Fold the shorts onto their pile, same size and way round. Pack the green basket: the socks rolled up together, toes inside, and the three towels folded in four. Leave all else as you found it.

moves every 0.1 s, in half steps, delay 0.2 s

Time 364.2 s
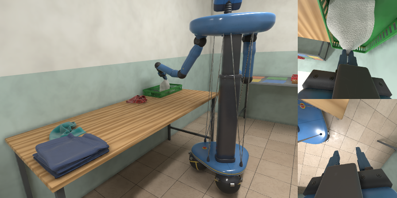C515 R722609755497599515508485598050e727577671 L546587791541576551422500563008e582563712

L486496480505500496500
L491498486
L493500492502500499500
L496500495
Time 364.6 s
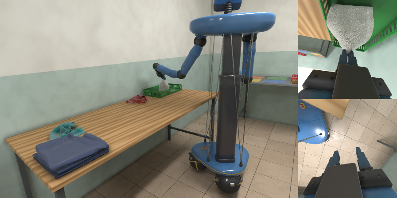C515 R722609755497599515508485598050e727577671 L543586786543572554422500563008e581563710

hold
hold
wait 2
L504498505
L508500510498500501500
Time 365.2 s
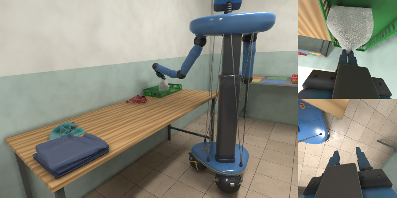C515 R722609755497599515508485598050e727577671 L542586785543572554422500563008e580564709

L513500517497500503500
L514502520495500504500
L520504525493500505500
L521506528493500505500
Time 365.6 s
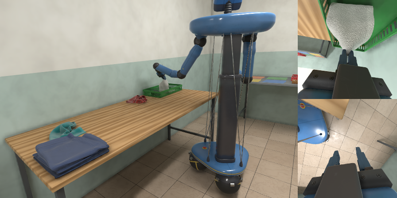C515 R722609755497599515508485598050e727577671 L545586789542574552422500563008e581563711

L521506528492500507500
L521506527492500507500
L521508527492500507500
L521510527492500507500
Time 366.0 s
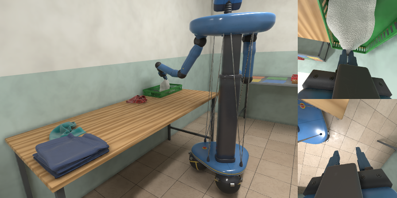C515 R722609755497599515508485598050e727577671 L549588795539579548422500563008e584563715

L521510527492500507500
L519512527492500507500
L519514527490500508500
L521516527490500508500
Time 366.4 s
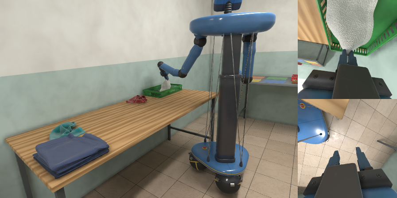C515 R722609755497599515508485598050e727577671 L553590800535583543422500563008e585562718

L520518525490500508500
L518518525490500508500
L517520523490500508500
L518522521489498511500
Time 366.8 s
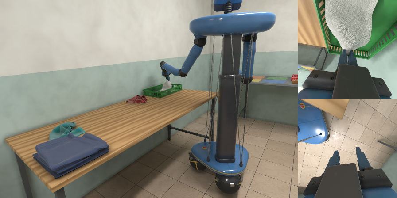C515 R722609755497599515508485598050e727577671 L558594807529589535423500563008e588560724

L516522520489498511500
L514522520489500511500
L513524519487500511500
L513528517487500511500
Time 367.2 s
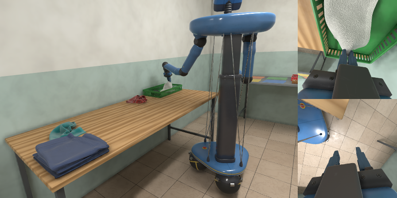C515 R722609755497599515508485598050e727577671 L562599812522594528422500563008e590559729

L513528517487500511500
L512528515487500511500
L509526512487500511500
L505522509488500509500
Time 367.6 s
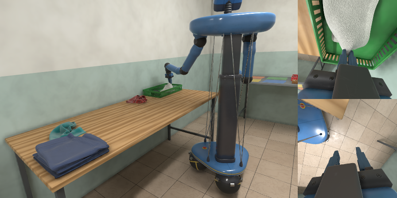C515 R722609755497599515508485598050e727577671 L564606816514597518422500563008e593556734

L505516507494500507500
L501508504497500503500
L502504499
hold
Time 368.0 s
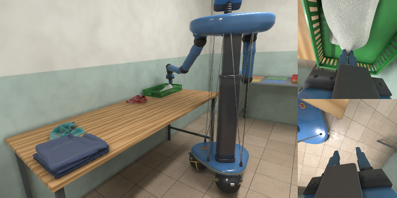C515 R722609755497599515508485598050e727577671 L565610817509599512422500563008e594553738

L500500500
L500500500
hold
L500500500498500501500
hold
L503498497
